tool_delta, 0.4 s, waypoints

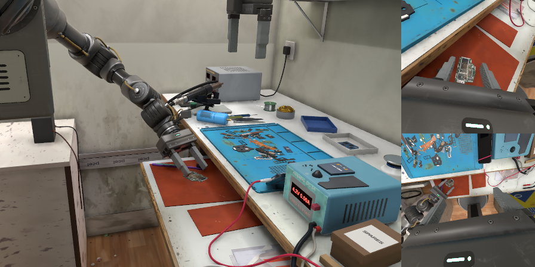R 101 76 771, 0 100 0, 39 0 -92, 110. L -5 422 890, 58 59 -56, -69 0 -72, 58. Camera 1147, 1 33 94, 100 -3 0

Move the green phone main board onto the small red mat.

R500500500 L487500510501500499500
